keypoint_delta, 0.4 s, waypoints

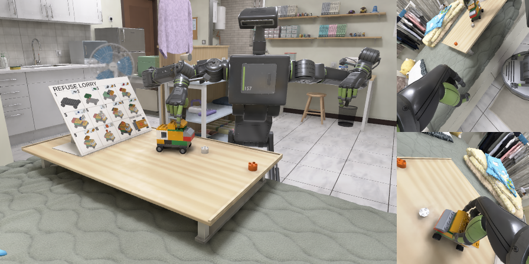R -70 296 1109, 0 100 -1, -22 -1 -97, 38, tips 15 10 125, 15 83 126, 6 45 63, -10 43 55, -22 42 51. L 626 242 1204, 1 100 1, 84 -1 54, 8, tips 15 -31 125, 15 -63 125, 6 -44 75, -10 -40 66, -22 -39 59. Base. Camera 529, 0 29 96, 100 0 0

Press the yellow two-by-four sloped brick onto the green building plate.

R500503501493500484501500515t502530495i503470494r500500500l500500500 L500500500497501498504501502t500500500i500501500m500500500r500500500l500500499
